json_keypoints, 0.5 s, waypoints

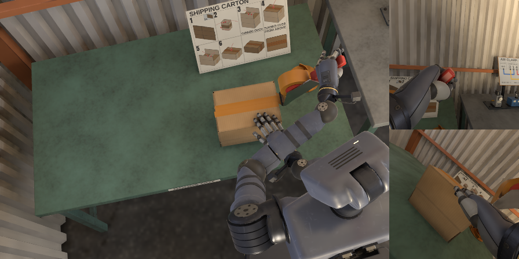R 433 34 127, 47 11 -88, 85 20 48, 30, tips 56 104 74, 27 144 97, 4 154 101, -18 145 97, -40 123 85. L 549 -265 371, 49 -72 -49, -81 -16 -57, 0, tips 21 -71 100, 22 -76 127, 5 -32 80, -9 -28 77, -30 -93 108. Base. Camera -91 281 1674, 39 1 -92, -27 -95 -12
{"right": {"points": [376.0, 21.4, 231.9, 411.4, 29.2, 114.9, 454.0, 38.9, 139.0], "thumb": [55.6, 103.7, 74.1], "index": [26.5, 143.6, 96.5], "middle": [4.3, 153.5, 101.1], "ring": [-17.8, 144.9, 97.3], "little": [-40.1, 122.7, 85.5]}, "left": {"points": [490.9, -178.1, 430.0, 541.3, -266.3, 365.2, 557.4, -263.1, 376.6], "thumb": [21.4, -70.6, 100.2], "index": [21.8, -75.9, 127.3], "middle": [4.8, -31.8, 80.0], "ring": [-8.9, -27.7, 77.1], "little": [-29.8, -93.0, 108.0]}, "base": [0.0, 0.0, 0.000]}

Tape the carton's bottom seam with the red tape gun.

{"right": {"points": [380.1, 20.3, 224.1, 416.1, 28.6, 108.6, 446.7, 35.6, 124.0], "thumb": [55.0, 103.6, 74.1], "index": [25.8, 136.3, 104.0], "middle": [4.2, 149.5, 106.2], "ring": [-15.8, 139.8, 102.4], "little": [-39.7, 120.6, 87.8]}, "left": {"points": [485.6, -218.0, 398.0, 536.7, -297.5, 323.5, 552.7, -296.0, 335.5], "thumb": [23.1, -86.3, 83.7], "index": [21.0, -61.5, 126.2], "middle": [5.7, -30.1, 74.8], "ring": [-8.6, -25.2, 73.8], "little": [-29.6, -93.1, 108.1]}}
